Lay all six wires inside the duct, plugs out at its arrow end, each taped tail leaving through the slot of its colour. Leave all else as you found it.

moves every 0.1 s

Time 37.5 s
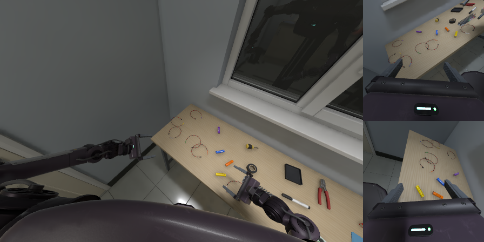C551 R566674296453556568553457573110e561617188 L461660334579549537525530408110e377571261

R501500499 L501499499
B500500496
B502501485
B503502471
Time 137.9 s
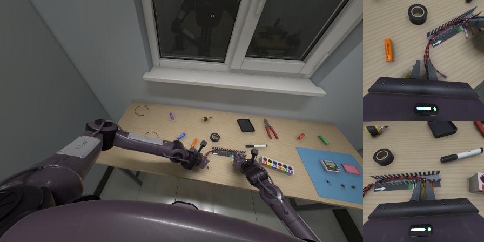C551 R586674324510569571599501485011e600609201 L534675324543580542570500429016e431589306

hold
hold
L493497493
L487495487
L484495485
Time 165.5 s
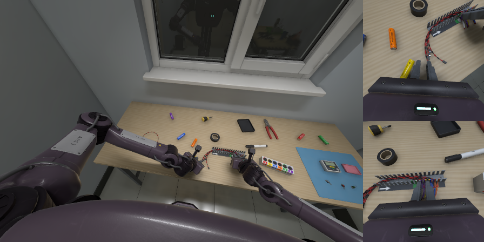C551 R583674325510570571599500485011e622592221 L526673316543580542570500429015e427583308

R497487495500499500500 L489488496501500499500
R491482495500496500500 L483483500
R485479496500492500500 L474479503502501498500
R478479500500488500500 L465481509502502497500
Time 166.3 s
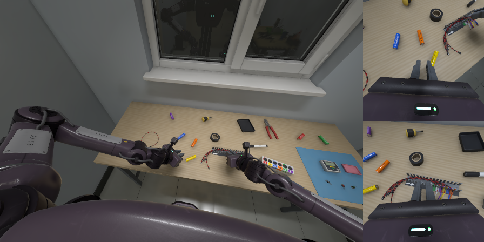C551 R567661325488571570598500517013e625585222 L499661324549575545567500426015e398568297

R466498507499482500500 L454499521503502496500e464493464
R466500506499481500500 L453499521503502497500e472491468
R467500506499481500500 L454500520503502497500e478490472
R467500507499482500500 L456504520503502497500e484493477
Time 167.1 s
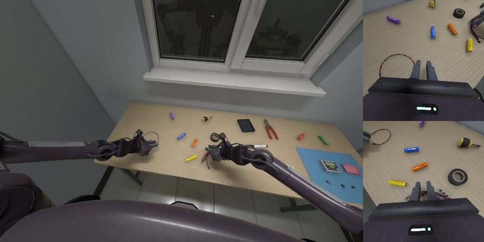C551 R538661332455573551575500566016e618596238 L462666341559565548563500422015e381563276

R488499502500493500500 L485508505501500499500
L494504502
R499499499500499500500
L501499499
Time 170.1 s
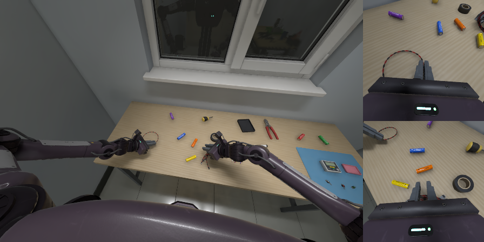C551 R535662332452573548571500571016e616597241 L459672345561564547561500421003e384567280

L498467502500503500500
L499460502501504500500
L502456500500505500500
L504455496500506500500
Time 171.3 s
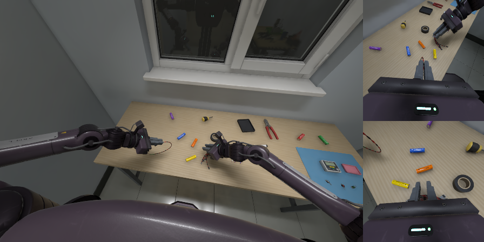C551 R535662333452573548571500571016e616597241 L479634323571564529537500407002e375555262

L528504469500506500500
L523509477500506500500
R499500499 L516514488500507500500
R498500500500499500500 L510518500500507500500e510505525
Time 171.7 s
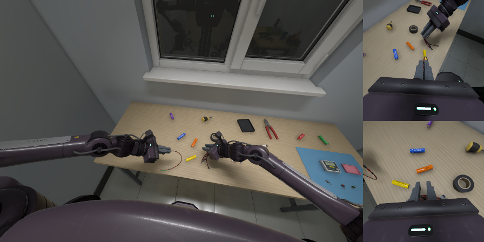C551 R535662333452573548570500571016e616597241 L488639315574564522528500404002e377557269

R493501501500497500500 L503522514500506500500e512503528
R487502502500495500500 L497525526500505500500e514507527
R479503504500493500500 L494528531500505500500e515509526
R472505505500490500500 L493529534500503500500
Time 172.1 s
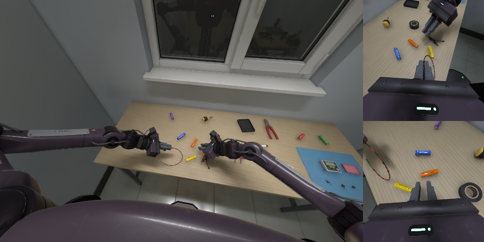C551 R528663334447573543564500577016e613599245 L487651327575564515520500402002e383560280

R463506507500487500500 L493531534500502500500
R458507508500485499500 L494532532
R459507508500485499500 L495533527
R464506506499487500500 L496533522
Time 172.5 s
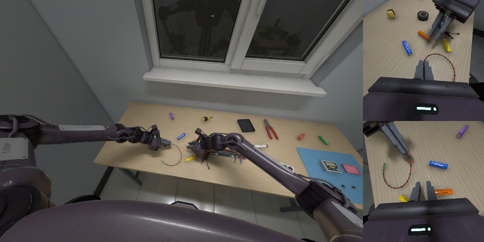C551 R510667338440574530545500589016e602603258 L484666340576564514518499402002e391567290

R472505504499490500500 L497528516
R480503503500492499500 L498522510
R488501502501495500500 L499515505
R494500500500498500500 L499509503
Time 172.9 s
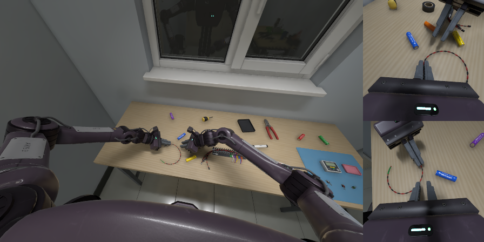C551 R502669339437574524536500593016e594603266 L483675345576564514519500402002e397573294

hold
hold
L501499499
hold
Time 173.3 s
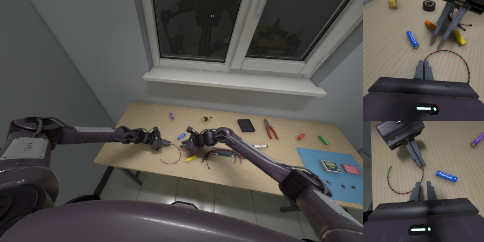C551 R502669339437574523536500593016e593603267 L483676345576564514519500402002e398574294

hold
hold
hold
R500498499
hold
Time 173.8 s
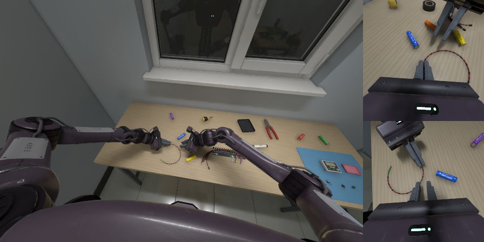C551 R501668339437574524536500593016e593603267 L483676345576564514519500402002e398574294

hold
hold
R495502501
R488505504
R480508506
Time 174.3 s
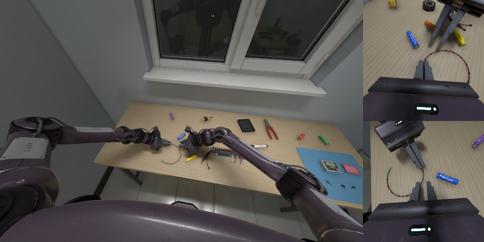C551 R499669341437574523536500593016e591604268 L483676345576564514519500402002e398574294

R476510508
R481511506501500500500
R489511503501500500495
R495509501
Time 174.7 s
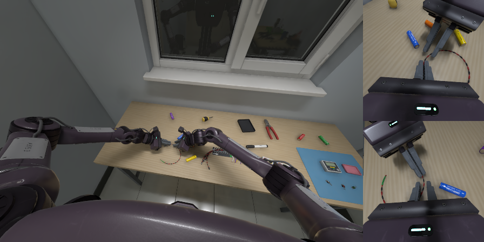C551 R491675343437574524535500594016e583605272 L483676345576564514519500402002e398574294

R499505500
R501502499
hold
R500499499500500500497
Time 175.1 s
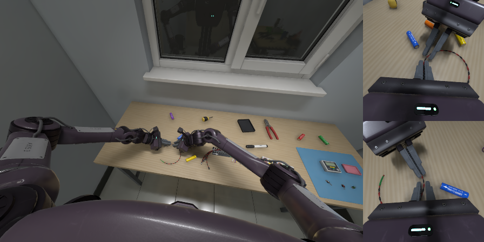C551 R490676344437574524535500593011e581605272 L483676345576564514519500402002e398574294

hold
hold
R501499499
hold
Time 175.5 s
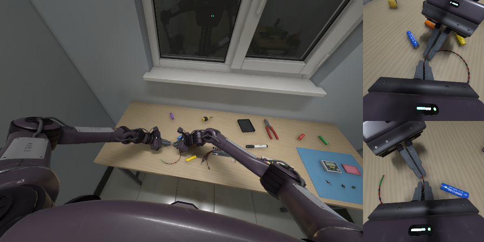C551 R490676344438574524535500593005e581605272 L483676345576564514519500402002e398574294

hold
R501499499500499500500 L494496500500501500500
R501499499500497500500 L486493501500503500500
R500499498500496501500 L476489503500505500500
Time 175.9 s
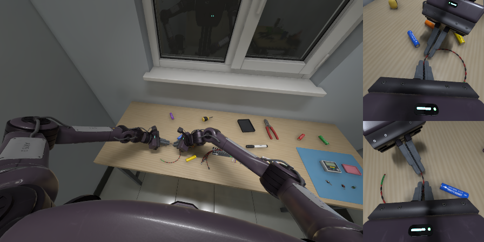C551 R490676344437574522534500594005e581605273 L480674346576564513517500401002e396572294

R500499498500495501500 L467487504500506500500
R501499498500493500500 L460485505500507501500
R501499498500493500500 L458486505500509501500
R501500498500493500500 L456490506500509500500
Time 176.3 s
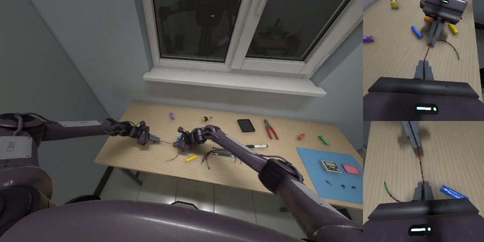C551 R490676344435574516525500597005e580603276 L464669348576564505506500400002e393566291

R501500499500493500500 L456493506500508500500
R501499499500494499500 L457496505500508500500
R501499499501496499500 L459497505500509500500
R502499498500498500500 L464498504500508500500
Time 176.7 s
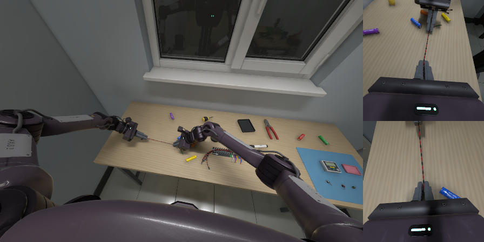C551 R490676343434574511516500599005e578601278 L444667351577564495493500400002e394565293

R502499498500499500500 L472498504500507501500
L481499502500506501500
L490499500
L496499498500501500500
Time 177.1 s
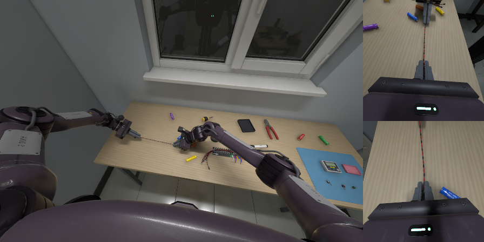C551 R490676343434574510515500599005e578600278 L434667352576564488485500401002e397566296

hold
L501499499
R501499499500500500497
hold
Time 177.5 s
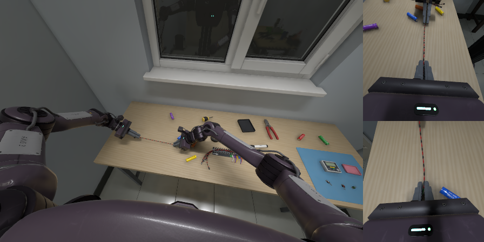C551 R490676343434574510515500599005e578600278 L434667352576564488484500401002e397566296

hold
R500499499500500500505
hold
R501499498500500501505
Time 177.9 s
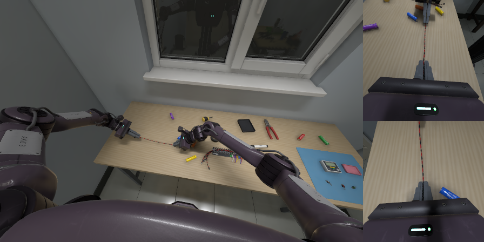C551 R490676343434574510515500599003e578600279 L434667352576564488484500401002e397566296

hold
R501499499500500500505
hold
hold
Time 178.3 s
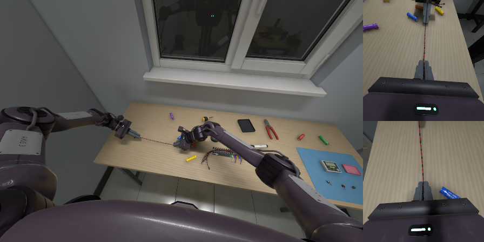C551 R490676343434574510515500599003e578600279 L434667352576564488484500401002e397566296

hold
hold
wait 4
L501498498
hold
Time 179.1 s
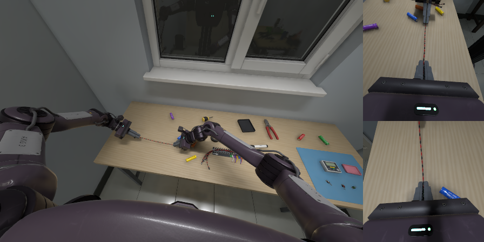C551 R490676343434574510515500599003e578600279 L434667352576564488484500401002e397566296

hold
hold
R503493498501501500500e502503497 L504491499
R506485497501503501500 L508482499501500501500
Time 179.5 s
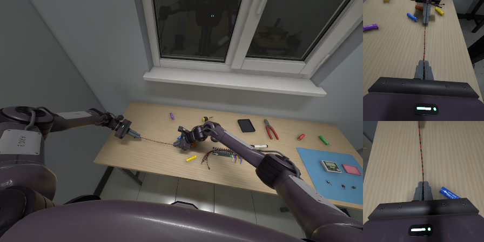C551 R490675343434574511516500599003e579601277 L435665352576564488485500401002e397564295

R512476496500506501500 L514471499
R518471495500508501500 L521464500500500502500
R524475494501511502500 L529465501500499503500
R528483494501514503500 L537470501500499503500
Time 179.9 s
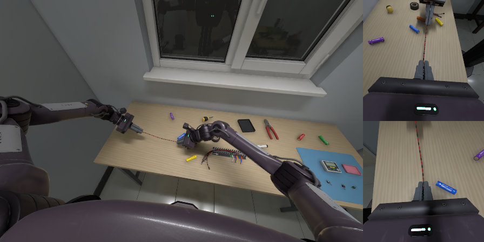C551 R496665342434573518526499597003e591602271 L442653353574566489485501401002e393554293

R533492493501517503500 L543476501500499503500e501494503
R536498492501518502500 L546481502500498503500e504501504
R536500492501519502500 L547483501500498503500e507499508
R536499493502519503500 L548483501501499503500e511495512
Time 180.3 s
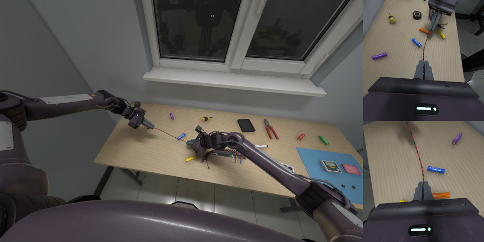C551 R511663339439571536550500587003e603603256 L461644354571569491488500401002e393551295

R537499492502519503500 L548483501501499503500
R538500491502519502500 L549484501501498503500
R538500492502519502500 L550485500501498504500
R537500492503519502500 L550485498501498504500
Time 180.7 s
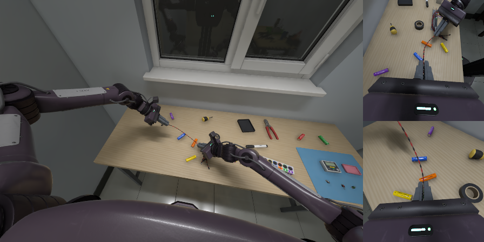C551 R529663336451567556576500566003e613602240 L485636355567574493490500400002e400549301

R537500492503519502500 L550486497500498503500
R537500491502518501500 L549488497500498503500
R536500492502518501500 L548491497501498504500
R536499492503519501500 L548492497501498504500
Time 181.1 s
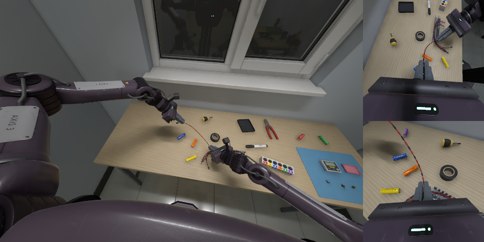C551 R545663333468564570591501542003e618597229 L507631355563577496493500400002e411548308

R537499491503519501500 L547493497500498503500
R537500491503519500500 L547495497500499503500
R536503492503519500500 L547498497501499503500e542496514
R535506492503519500500e496505486 L546501497501498503500e545499511
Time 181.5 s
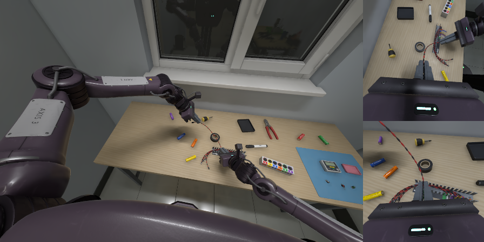C551 R562663329489561579599501514003e620594221 L528630354559581497495500400002e428547315

R535510491503519500500 L543506497501498503500
R532512492503517500500 L539510496500498503500
R523511494502513499500 L529508498500499502500
R514507496501509499500 L518506499501499501500
